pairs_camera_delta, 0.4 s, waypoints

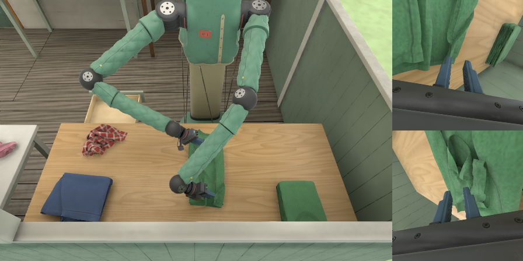R 29 74 1449, 74 40 54, -67 41 62, 21. L 73 332 1268, 74 40 54, 67 -41 -62, 22. Base. Camera 2116, 1 -57 -82

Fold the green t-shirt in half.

R: position x=-2 y=-10 z=-13 rotation rx=+0.1 ry=+0.0 rz=-0.1 | L: position x=-3 y=-10 z=-13 rotation rx=+0.1 ry=+0.0 rz=+0.0 | base forward=+0 left=+0 turn_left=+0.0
